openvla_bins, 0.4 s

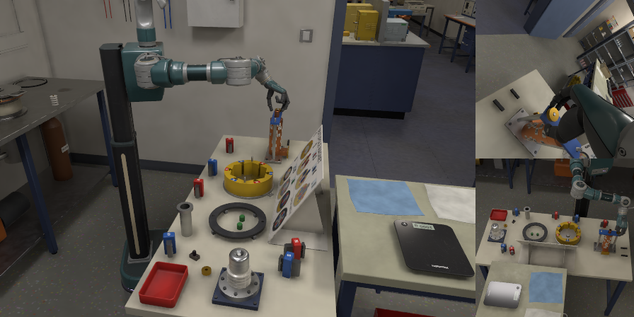R 185 -236 1735, 0 96 29, 100 -1 4, 36, tips 15 21 124, 24 72 125, 6 72 126, -10 40 66, -21 39 60. Base. Camera 1601, 0 -89 -46

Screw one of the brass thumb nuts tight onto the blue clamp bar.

130 126 127 128 127 127 80 128 132 128 128 123 128 128 125 128 128 128 128 128 128 128 128 128 128
